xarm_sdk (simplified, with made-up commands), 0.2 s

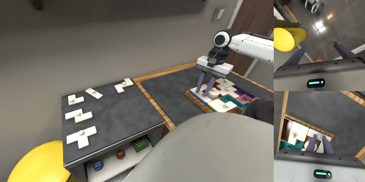R 209 -636 72, 0 0 -100, 99 -11 0, 29. L 322 416 127, 0 0 -100, -68 73 0, 128. Base. Head -48 40. Camera 127 -63 477, 52 -57 -64, -74 -67 0
right.set_servo_cartesian([209.1, -636.2, 71.5, 180.0, 0.1, 83.5])
right.set_gripper_position(193)
left.set_servo_cartesian([322.2, 416.2, 126.7, 179.9, 0.3, -136.8])
left.set_gripper_position(850)
base.move(0.0, 0.0, 0.0)
head.move(-47.7, 39.9)

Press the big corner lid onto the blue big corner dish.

right.set_servo_cartesian([229.4, -627.1, 89.5, 180.3, 0.5, 87.5])
left.set_servo_cartesian([322.1, 416.4, 126.5, 179.9, 0.3, -136.8])
head.move(-47.5, 39.9)
